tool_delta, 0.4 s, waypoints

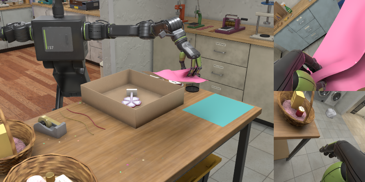R -763 455 1362, 0 100 0, 0 0 -100, 96, tips 15 -12 123, 21 106 124, 4 106 125, -13 107 122, -28 104 102. L 220 452 1233, -3 100 -4, -74 0 67, 12, tips 17 -37 123, 21 -58 125, 4 -71 124, -12 -61 121, -28 -65 110. Camera 699, 0 40 92, 100 1 0

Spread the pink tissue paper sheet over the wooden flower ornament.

R500500500500500500500 L501521499500500520488t499492497i500507498m500500500r500499500l500501500
